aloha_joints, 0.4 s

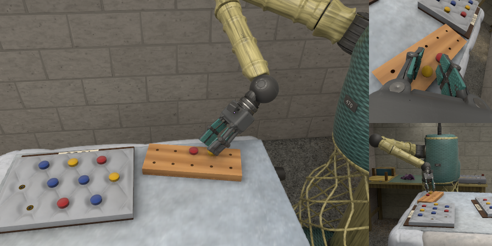R joints 110 35 54 141 -154 -66 -73, 602 -15 71, 71 27 -65, 36 -93 0, 40. Torso joints 772. Camera 750 689 681, -7 -80 -60, -100 9 0
[1.916, 0.617, 0.940, 2.458, -2.691, -1.159, -1.271, 0.36, 0.772]

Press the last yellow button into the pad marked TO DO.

[1.884, 0.617, 0.938, 2.451, -2.721, -1.168, -1.270, 0.36, 0.772]
